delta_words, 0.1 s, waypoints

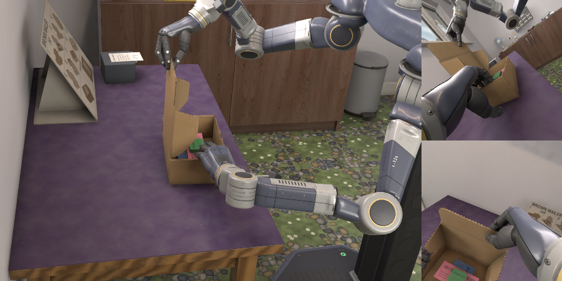R -69 600 1390, -11 92 -37, -97 -18 -17, 0, tips 15 38 124, 20 50 126, 4 50 124, -13 49 122, -28 49 109. L 64 815 1222, -19 79 59, 24 62 -75, 68, tips 15 -6 124, 21 -88 125, 4 -89 125, -13 -88 122, -27 -90 109. Base. Camera 876, 3 51 86, 100 -7 0

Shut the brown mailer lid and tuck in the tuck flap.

R right 6 down 2 away 1 tipnear 1 tipleft 7t504530485i499482492m501494497r501495498l501499499 L down 14 near 1 tipaway 0 close 12t500499500i500501500m500502500r500501499l500500500 B500500500
